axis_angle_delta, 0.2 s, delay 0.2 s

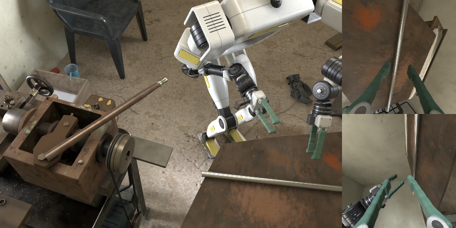R 493 -165 920, 99 -11 0, 0 0 -100, 52. L 677 -116 937, 50 -32 -80, 67 -44 60, 52. Camera 1008 -881 2025, -55 26 -80, 44 90 -1

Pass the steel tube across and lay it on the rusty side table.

right position: 0.0 0.0 0.0
left position: 0.1 0.0 -0.2; rotation: 0.65 0.49 0.58 0.1
